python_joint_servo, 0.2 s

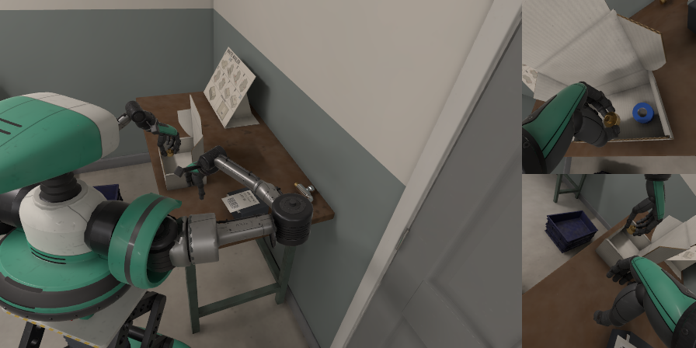R joints 103 64 -100 126 83 -50 13, 423 -109 993, -1 -1 -100, 62 78 -2, 65, tips 15 6 124, 21 87 125, 4 87 125, -12 87 121, -27 86 110. L joints 57 23 -37 93 46 -84 8, 576 72 1002, -1 0 -100, -84 54 1, 22, tips 15 -26 124, 21 -63 125, 4 -63 126, -13 -57 121, -28 -59 109. Torso joints 279. Base. Camera -353 -514 1771, 76 18 -63, 29 -95 8
right.servo_j([1.802, 1.118, -1.752, 2.197, 1.456, -0.873, 0.223])
right.gripper.move(0.065)
right.move_thumb(0.015, 0.006, 0.124)
right.move_index(0.021, 0.087, 0.125)
right.move_middle(0.004, 0.087, 0.125)
right.move_ring(-0.012, 0.087, 0.121)
right.move_little(-0.027, 0.086, 0.110)
left.servo_j([0.996, 0.405, -0.652, 1.622, 0.804, -1.475, 0.143])
left.gripper.move(0.022)
left.move_thumb(0.015, -0.026, 0.124)
left.move_index(0.021, -0.063, 0.125)
left.move_middle(0.004, -0.063, 0.126)
left.move_ring(-0.013, -0.057, 0.121)
left.move_little(-0.028, -0.059, 0.109)
torso.move(0.279)
base.move(0.000, 0.000, 0.000)

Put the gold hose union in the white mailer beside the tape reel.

right.servo_j([1.802, 1.119, -1.752, 2.197, 1.457, -0.872, 0.222])
right.gripper.move(0.066)
right.move_little(-0.028, 0.090, 0.108)
left.servo_j([1.091, 0.301, -0.680, 1.378, 0.782, -1.391, 0.062])
left.gripper.move(0.007)
left.move_thumb(0.017, -0.045, 0.119)
left.move_index(0.020, -0.051, 0.121)
left.move_middle(0.005, -0.057, 0.124)
